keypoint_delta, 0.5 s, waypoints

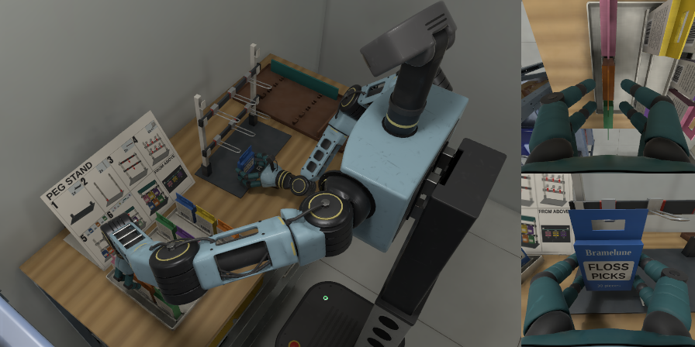R -45 1157 974, -82 20 53, 54 0 84, 64, tips 19 -40 131, 19 41 131, -19 41 131, -19 -40 131. L -325 1107 551, 0 100 0, 59 0 81, 33, tips 19 25 131, 19 -24 131, -19 -25 131, -19 25 131. Base. Camera 2015, 0 77 63, 100 0 0

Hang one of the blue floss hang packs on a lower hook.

R471504522507498512490498487t500507499i499490500m499490500r499509500 L501551500503501503497501496t500501500i500499500m500500500r500500500
